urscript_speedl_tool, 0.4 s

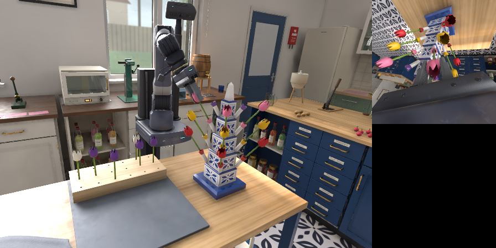R 56 191 832, 54 83 -12, -40 39 83, 29. Base. Camera 553, 2 34 94, 100 -5 0

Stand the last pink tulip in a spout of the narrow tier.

speedl(in_tool([0.001, 0.001, 0.001, 0.00, 0.00, 0.00]), a=5)
rq_move(134)
set_base([0.000, 0.000, 0.000])
